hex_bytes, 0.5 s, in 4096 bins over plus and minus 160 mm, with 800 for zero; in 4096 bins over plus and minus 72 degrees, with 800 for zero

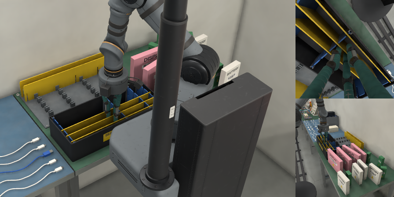R -61 1116 1229, 0 100 0, 60 0 -80, 18. Base. Camera 1187, 4 64 77, 100 -6 0

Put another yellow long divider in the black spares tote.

8027DB6E5800800800DCF800800800
